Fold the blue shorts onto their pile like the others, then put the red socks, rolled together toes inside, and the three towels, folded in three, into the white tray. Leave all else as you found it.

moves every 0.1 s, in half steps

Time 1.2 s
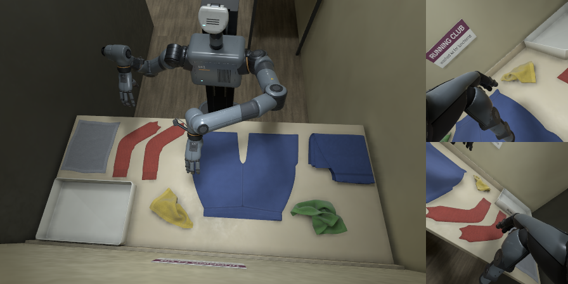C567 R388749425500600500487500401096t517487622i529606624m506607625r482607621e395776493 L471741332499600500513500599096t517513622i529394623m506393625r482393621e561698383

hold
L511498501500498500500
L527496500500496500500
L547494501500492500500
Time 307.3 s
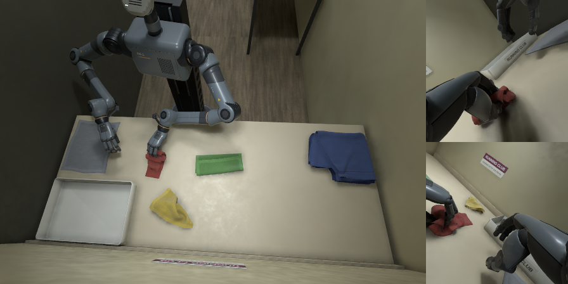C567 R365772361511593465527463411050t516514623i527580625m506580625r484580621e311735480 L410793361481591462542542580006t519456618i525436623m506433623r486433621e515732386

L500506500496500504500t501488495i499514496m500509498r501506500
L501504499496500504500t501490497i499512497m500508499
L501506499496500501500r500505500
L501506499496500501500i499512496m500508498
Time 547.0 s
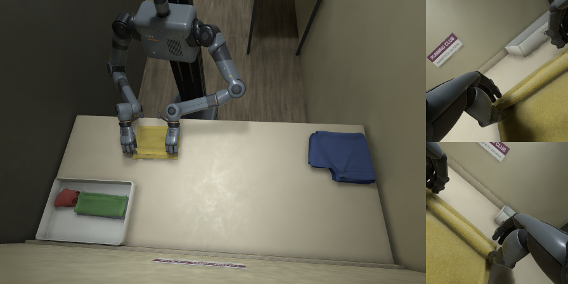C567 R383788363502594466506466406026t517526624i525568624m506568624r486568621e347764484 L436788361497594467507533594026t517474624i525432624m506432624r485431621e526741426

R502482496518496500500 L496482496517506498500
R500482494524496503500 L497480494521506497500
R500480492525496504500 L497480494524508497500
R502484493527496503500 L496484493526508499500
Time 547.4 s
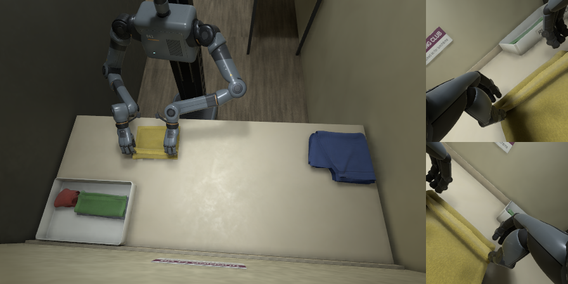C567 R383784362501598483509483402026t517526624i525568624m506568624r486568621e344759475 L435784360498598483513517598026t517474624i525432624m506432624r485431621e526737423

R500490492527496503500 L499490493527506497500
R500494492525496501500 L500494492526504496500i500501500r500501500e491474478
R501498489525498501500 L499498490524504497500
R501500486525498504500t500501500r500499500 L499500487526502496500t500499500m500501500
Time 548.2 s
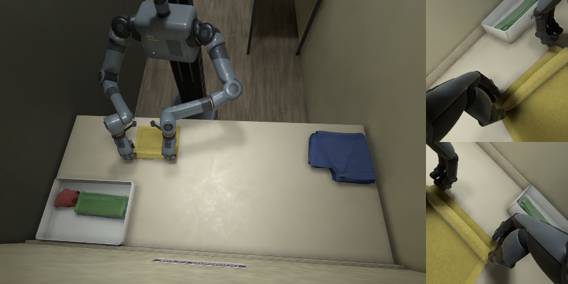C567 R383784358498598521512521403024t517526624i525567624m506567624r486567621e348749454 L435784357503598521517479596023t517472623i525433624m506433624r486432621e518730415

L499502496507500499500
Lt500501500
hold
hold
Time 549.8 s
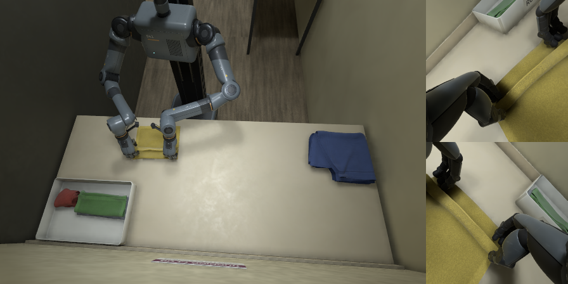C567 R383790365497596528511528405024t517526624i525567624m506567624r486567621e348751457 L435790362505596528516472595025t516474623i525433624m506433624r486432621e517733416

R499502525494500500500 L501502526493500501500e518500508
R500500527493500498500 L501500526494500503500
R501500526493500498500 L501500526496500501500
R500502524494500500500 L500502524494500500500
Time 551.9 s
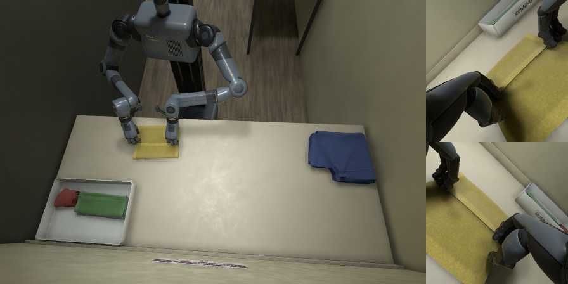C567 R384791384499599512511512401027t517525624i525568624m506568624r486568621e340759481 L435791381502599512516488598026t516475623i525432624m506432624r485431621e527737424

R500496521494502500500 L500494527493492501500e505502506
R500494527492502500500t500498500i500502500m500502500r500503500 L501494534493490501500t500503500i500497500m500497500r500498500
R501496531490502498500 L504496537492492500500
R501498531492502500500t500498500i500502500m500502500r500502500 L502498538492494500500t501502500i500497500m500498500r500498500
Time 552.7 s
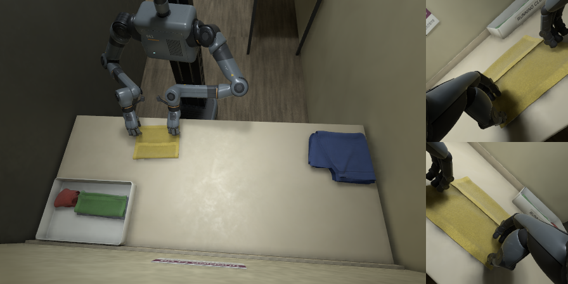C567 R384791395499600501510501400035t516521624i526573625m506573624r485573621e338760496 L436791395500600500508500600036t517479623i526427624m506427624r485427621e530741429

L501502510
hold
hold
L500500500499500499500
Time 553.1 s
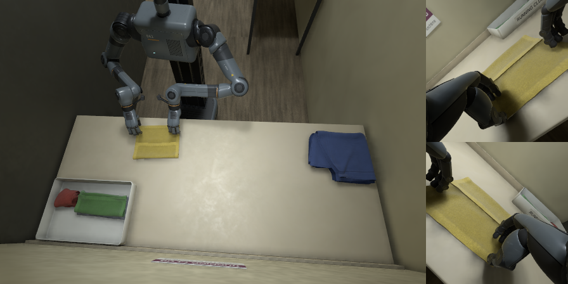C567 R384791396500600500510500400036t516521624i526573625m506573624r485573621e338760498 L437791396500600500508500600036t517479623i526427624m506427624r485427621e530742430

hold
hold
R500502500
R500508500 L500506500
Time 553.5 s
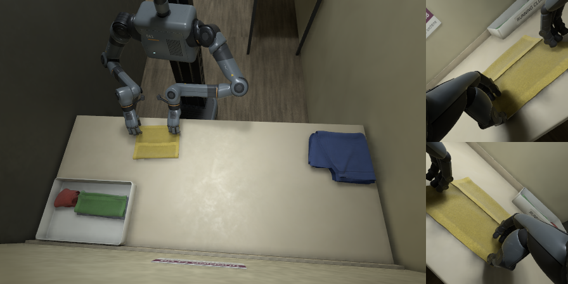C567 R384791396500600500510500400036t516521624i526573625m506573624r485573621e338760498 L437791396500600499508501600036t517479623i526427624m506427624r485427621e530742429

R500514500 L500514500
R500516500 L500516500
R500516500 L500514500
R500512500 L500512500
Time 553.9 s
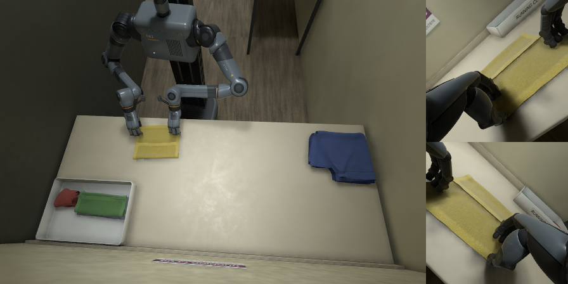C567 R384794396500600500510500400036t516521624i526573625m506573624r485573621e339760499 L437794396500600499508501600036t517479623i526427624m506427624r485427621e530743430

R500508500 L500508500
R500510500 L501508501
Rt501499500 Li500499501
hold
L500508500
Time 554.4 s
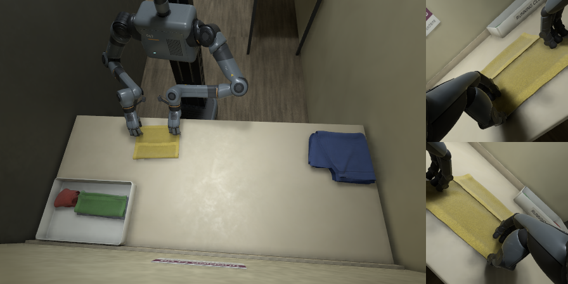C567 R384795396500600500510500400036t516521624i526573624m506573624r485573621e339760499 L437794396500600498508502600035t517479623i526428625m506427624r485427621e530743430

hold
Rm500501501
Lm500499501
L500506500i500498500
Ri500501501
Rt501499500 Lt500501501
hold
Ri500501500
Rt500502500i500498500m500498501r500498500 Lt500498500i500502500m500502500r500502500
Rt500506499i500495499m500499500r501493500 L500508497t500493499i500503500r501506500
R500508497t501515497i499490498m500496499 Lt501485497i499507499m500504499
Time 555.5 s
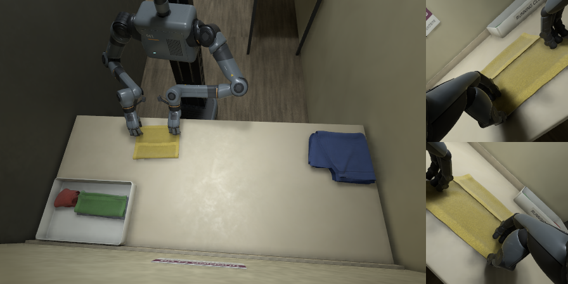C567 R384795396500600499510499400033t517522623i526571625m506572625r485571621e339760499 L436794396500600499508501600033t517478624i526428625m506428625r485429621e529743430

R500508494t502523494i499485496m500493498r500495500 L502506496t502476493i499513497m500507498r500505500
R500508494t502524492i499485496m500492498r500497500 L500506494t503475491i499515496m500509498r500503500
R499506496500500500500t502518494i499489497m500493499r500496500 L500506494500500500500t502482493i499512496m500507498r500503500
R500506497i499491498m500495500r500496500 L502504496i499508498m500505499r500504500
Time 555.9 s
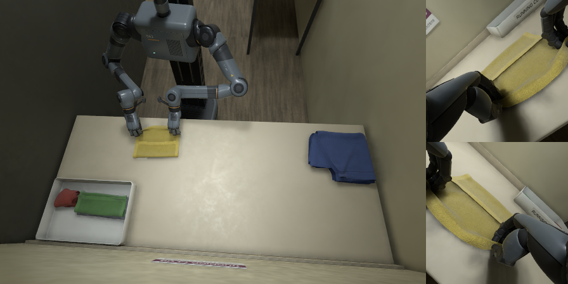C567 R384795395500600499510499400004t518541619i525559622m506564622r486564621e339761498 L436794395500600499508501600002t518456618i525439622m506436622r486435621e529743430

R500506497t501512496m500495500r500496500 L502506496t501489496i499509498m500505499r500504500
R500508494t501513495i499489497m500495499r500496500 L500506494
R499510493t502515494i499488496m500494499r500496500 L500506492t501487495i499510497m500505499r500503500
R500508494i499487496r500496500 L500508492i499511497r500503500
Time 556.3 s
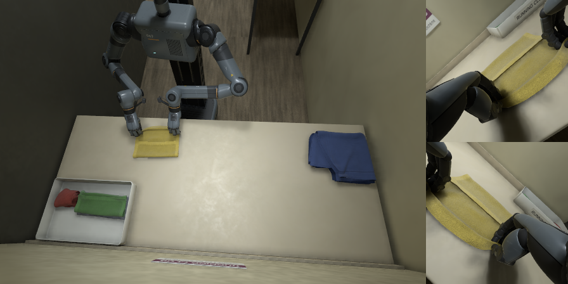C567 R384795394500600499510499400002t518541620i525558623m506560623r486559621e339761497 L436794395500600498508502600000t518456619i525440623m506439622r486439621e529743430

R500510494t502516494m500495499 L502508493t502486494i499512496m500505499
R499510493500500500500t502517493i499486495m500495498r500498500 L502508493m500505499r500502500
R499510493t502518493i499486495m500494499r500498500 L500508492t502485494i499512496m500505499r500502500
R500510494 L500508492m500505499
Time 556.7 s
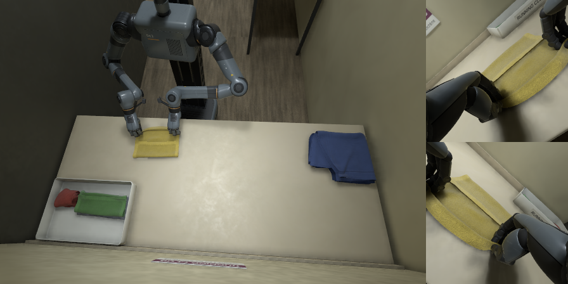C567 R385795393500600498510498401001t518541620i525558624m506559623r487556621e340761497 L436794394500600498508502600000t518456619i525440623m506440623r486442621e529743430

Rt502519492i499485494m500494498r500498500 L502508493500500500500
Ri499484494m500494498r500498500 Lt502484493i499513495m500506498r500501500
R499510499t502520492 Li499514495r500501500
hold
Rt502521491m500493497r500499500 Lr500501500
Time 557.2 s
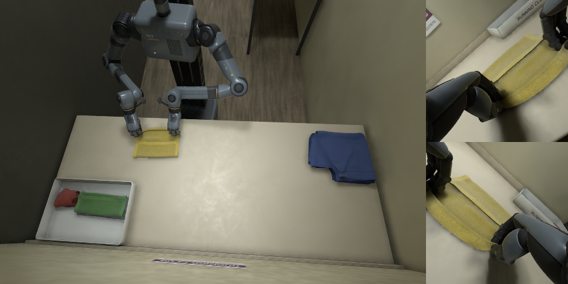C567 R385795393500600498510498401000t518541621i524558625m506558624r487553621e340761496 L436794393499600497509503600000t518456620i525440624m506441623r487444621e529743430

Ri499483493 Lt502483493m500506498
Rr500499500
Li499514495r500501500
R500510497 Lt502483492m500507497
R499506496 L502506496
R499502496504500502500 L502502496503498497500i499515494
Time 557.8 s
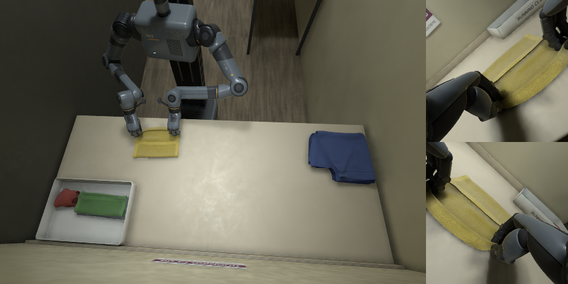C567 R385795392500600499510499400000t518541621i524558625m506558624r487553621e340761496 L436794393500600498508502600000t518456620i525440624m506441624r487445621e529743430

R499496496506500500500 L502496496506498497500t502482492
R499488496506502500500 L500490494507500499500
R500484497506502500500 L500486494506500500500r500501500
R502482496504500502500r500499500 L502484496504500499500
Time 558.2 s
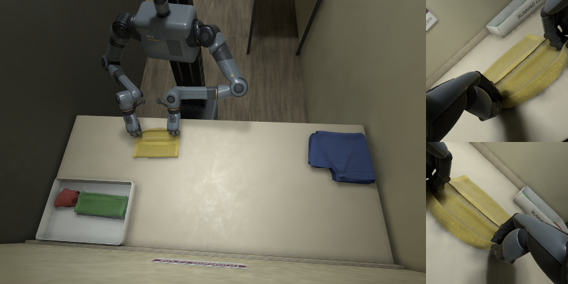C567 R385792392500600503509503400000t518541621i524558625m506558624r487553621e340761493 L436792392500600502508498600000t517456620i525440624m506441624r487445621e529742429

R500484497503500500500 L501488499504500499500i499516494
R500488497503500500500 L500492497
L500496497501498499500m500507497
Rt502521490
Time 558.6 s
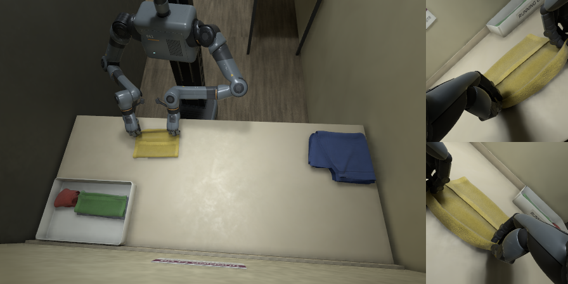C567 R385790391499600504509504401000t518541621i524558625m506558624r487552621e339760491 L436790392501600504507496600000t517456621i525440624m506441624r487446621e529741428

L499500501500500500500
hold
L500500500
hold
R500498500 L501496499500502500500
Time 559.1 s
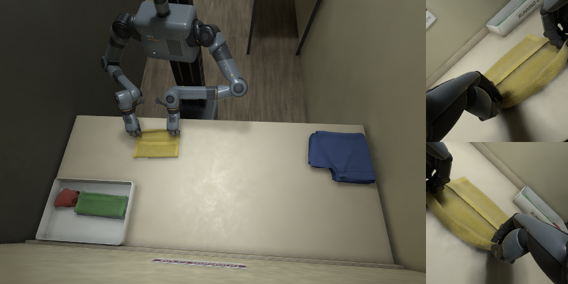C567 R385790391499600504509504401000t518541621i524558625m506558624r487552621e339760491 L436790392501600504507496600000t517456621i525440624m506441624r487446621e528741428

R499492499503498500500 L501492499503504500500
R497484494 L502484496504506502500
R498478489506496500500 L502478490507508502500m500507497
R498476486508496500500 L502476485508508500500
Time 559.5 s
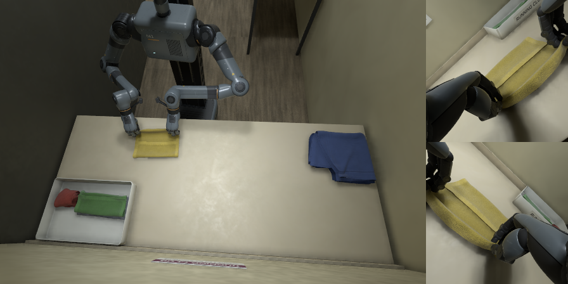C567 R384786390499600508511508401000t518541621i524558625m506558624r487552621e339759488 L437786390501600508512492599000t517456621i525440624m506441624r487446621e530739427

R500478482510498502500 L501480480510504499500
R498482477510500502500 L501482475510500499500t503482491
R499486474511500501500m500493497 L501484475510500499500
R499490474511500501500 L503490473511500498500
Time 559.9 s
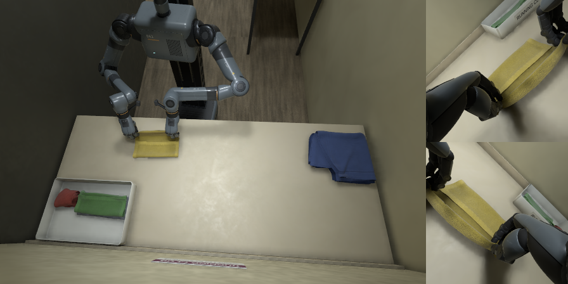C567 R384783385499599516511516402000t518541621i524558625m506557624r487552621e339757479 L437783385502599516513484598000t517456621i525440624m506442624r487446621e529736425

R499494472513500502500 L502494469511500498500
R499496469513500502500 L502496469513500499500
R500498470513500502500 L502498469513500499500m500507497e487486482
R500500470513500502500i499483493 L502498469514500498500
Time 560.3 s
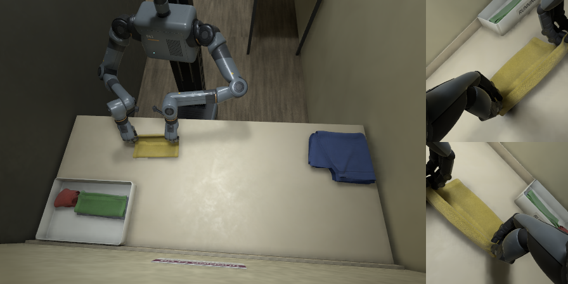C567 R384782379497597526511526404000t518541622i524558624m506557624r487552621e342755469 L437782379503597526513474596000t517456621i525440624m506442624r487446621e526734421

R499500472513500502500 L500500470513500496500
R499502472513500502500 L500504470511500498500t503481491
R499508472513500502500 L500508470513500499500
R500512473513500502500 L500514473513500499500r500501500
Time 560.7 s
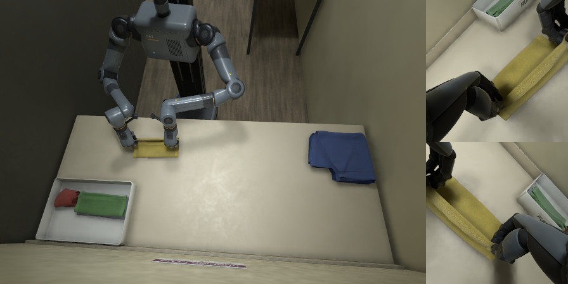C567 R383783373496593535510536407000t518541622i524557624m506557624r487552621e345751459 L437783373504593536513464592000t517456621i525440624m506442624r487446621e522732418

R501518477513500502500m500493497 L501518475511500498500
R501518483510500502500t502522490 L501518480509500498500
R499514487506500500500 L501514486507500499500
R499508493503500500500 L502508493
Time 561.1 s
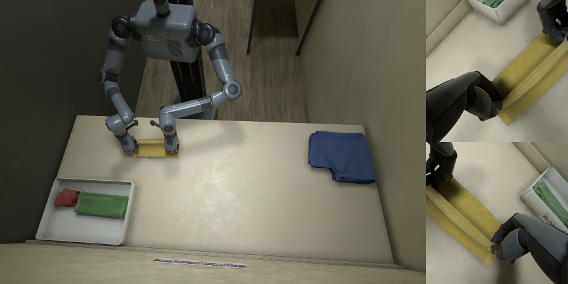C567 R384786370496591542510542410000t518541622i524557624m506557624r487552621e349749454 L437786369505591542512458590000t517456621i525440624m506442624r487446621e518732416

Ri499483493
R500500500
hold
L500500500
L500500497
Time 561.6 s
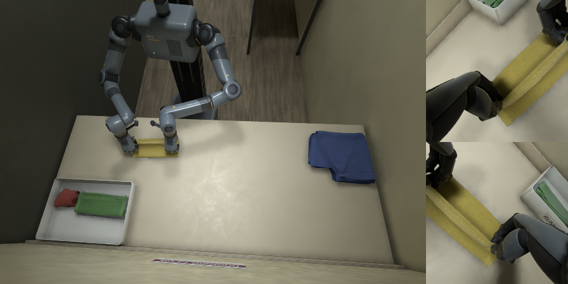C567 R384787369496591542510542410000t518541622i524557624m506557624r487552621e349749453 L437786369505591542512458590000t517456621i525440624m506442624r487447621e518733416

R499500499 L500500494
R499500496 L500500492
R499500493 L502500487
R500500492 L502500485
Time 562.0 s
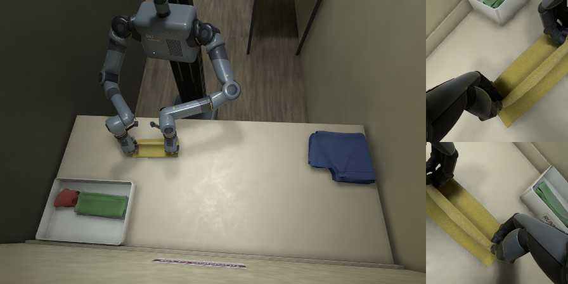C567 R383787369496591542510542410000t518541622i524557624m506557624r487552621e349749453 L437787367505591542512458590000t517456621i525440624m506442624r487447621e517732416

R500500492 L501500483
R499500493 L501500486
R499500496 L499500490
R500500497 L500500494
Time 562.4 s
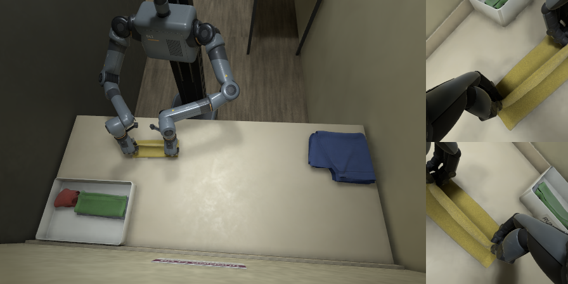C567 R384787367496591542510542410000t518541622i524557624m506557624r487552621e350748451 L437787364505591542512458590000t517456621i525440624m506442624r487447621e515732415

hold
hold
hold
R499498501497500500500t502518493i499486495m500494498 L500498500497500500500t502483493i499515495
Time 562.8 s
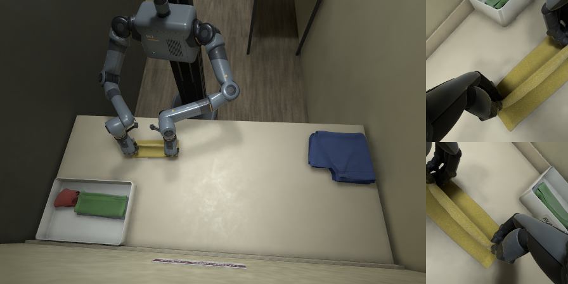C567 R384787367496591542510542410000t518540622i524557625m506557624r487552621e350748451 L437787364505591541512458590000t517456621i525440624m506442624r487447621e515732415

R497498503494500500500t501515494i499487495m500495498 L500498503494500500500t502484493i499514495m500506498
R498498504492500500500t501511497i499490497m500497499r500502500 L501498504493500501500t501490496i499511497m500504499r500498500
R498498504489500499500t500501500i500497499m500501500r499505500 L501498504490500501500t500502500i500504499m500500499r500495500
R498498504489500499500t499492501i500505500m500505500r499508499 L501498504487500501500t500511502i500497500m500496500r499491500
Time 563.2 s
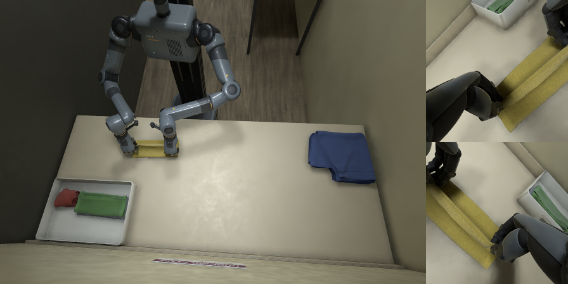C567 R383786367496593536510536407001t518540623i524557625m506558625r487554621e348749454 L437786364505593536513463592000t517458621i525441625m506442624r487445621e517732416

R500498506487500498500t499494501i500502500m500502500r499506500 L501498504487500501500i500498500m500498501r499494500
R498496504487500498500t499488501i501508500m500506500r499509500 L501498504487500501500t499515502i501493500m500493501r499493500
R501498504489500499500t500496501i500503500m500502500r500504500 L500496506489500502500t499506501i500497500m500497500r500497500
R501498504490500498500t500494500i501506500m500506500r499507500 L500498506491500502500t500506500i500495500m500495500r500495500
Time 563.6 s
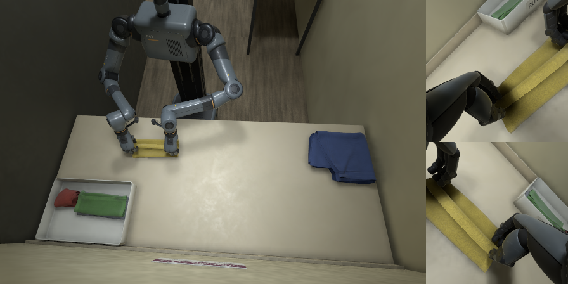C567 R383786368496596527510528404017t517530624i525564625m506563624r486563621e346752459 L437786365504596527513472595019t517472624i525436625m506436625r486436621e520733417

R501498504493500498500 L500500503493500501500t500502500
hold
Rr500501500
hold
hold
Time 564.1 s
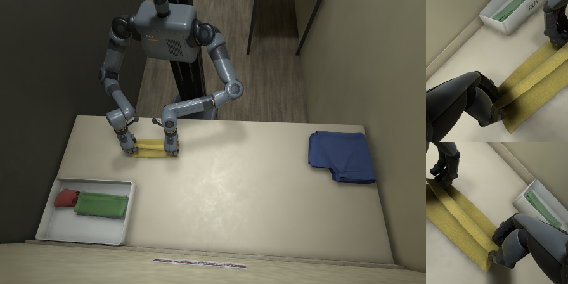C567 R383786368497597524511525404024t517527623i525567625m506567625r486567621e346752460 L437786365503597524513475596024t517474624i525433625m506433625r486433621e521734418

R500500503494500500500 L500500503494500500500
R501502507487500498500t500499500 L498500507489500502500e512498505
R502502511482500498500 L498500513481500503500
R502504514478500496500 L501500516476500503500i500499500m500499500r500499500
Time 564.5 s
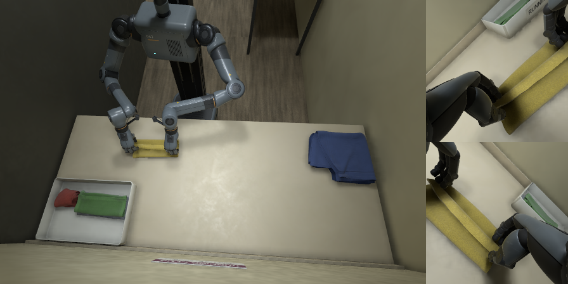C567 R384786369498599516511516402024t517526623i525567625m506567625r486567621e344755465 L437786366502599516513484598024t517474624i525433625m506433625r486433621e523734419

R501504516475500496500 L499504517476500503500
R501504516475500496500i500501500m500501500r500501500 L498504515476500503500t500501500
R502504514476500497500 L498504515476500503500
R502506514476500497500 L499504514476500503500
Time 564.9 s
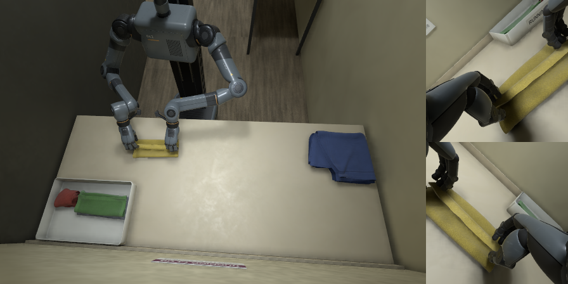C567 R384787371500600497511497401025t517526623i525568625m506568625r486568621e342759476 L436787368500600498513502599026t517474624i525432625m506432625r486432621e527737423

R502504511479500497500 L501502513480500502500
R501502510486500499500 L501502510486500502500
R500502506493500498500
L499502501497500500500
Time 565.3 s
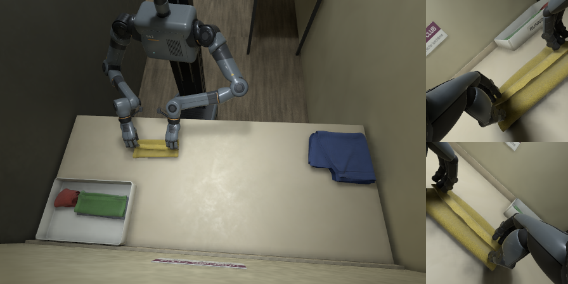C567 R384788373501599486511486402025t517526623i525568625m506568625r486568621e342761484 L436787370498599486513514598026t517474624i525432625m506432625r486432621e529739426

hold
hold
hold
R501500499497500500500 L500500497497500500500
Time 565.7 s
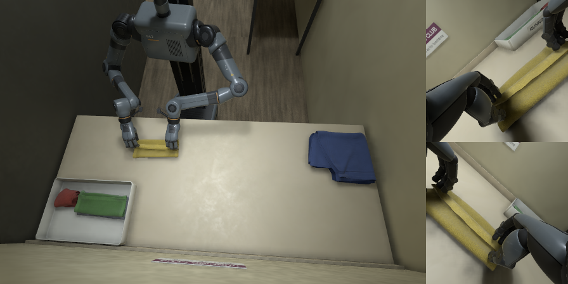C567 R384788373502599486511486402025t517526623i525568625m506568625r486568621e342761484 L436787370498599485513515598026t517474624i525432625m506432625r486432621e528739426

R500502497492500500500 L500502494493500501500
R499506496487500498500e499502517 L500506492489500502500
R499506493485500498500 L501506489486500502500
R499504490489500499500 L502506485489500502500
